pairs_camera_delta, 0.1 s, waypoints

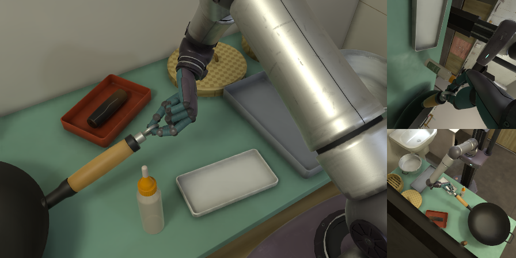R -83 -3 778, -82 57 -6, 56 75 -35, 0, tips 15 41 124, 24 51 126, 7 53 125, -10 43 56, -22 42 51. Base. Camera 1620, 1 -67 -74

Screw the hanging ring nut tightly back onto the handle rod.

position x=+0 y=-2 z=+0 rotation rx=+2.4 ry=-1.8 rz=+0.1 grip=+23 thumb thumb_x=+0 thumb_y=-18 thumb_z=+0 index index_x=+0 index_y=+19 index_z=-1 middle middle_x=+0 middle_y=+18 middle_z=-1 ring ring_x=+0 ring_y=-2 ring_z=+4 little little_x=+0 little_y=-2 little_z=+3 | base forward=+0 left=+0 turn_left=+0.0
